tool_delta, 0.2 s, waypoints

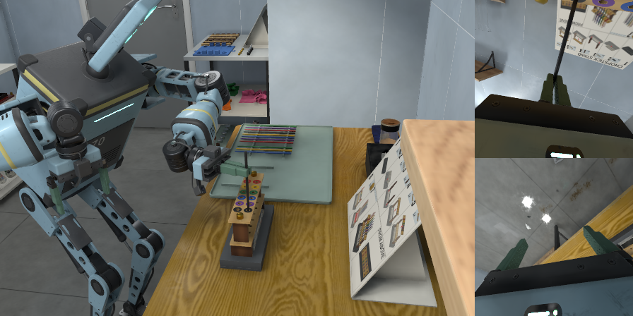R -401 571 965, 0 100 0, 71 0 70, 110. L -8 545 1021, 86 0 -50, 50 0 86, 6. Base. Camera 804, -2 45 90, 100 5 0

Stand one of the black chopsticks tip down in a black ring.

R500500500 L550500500500500500494 B500500500
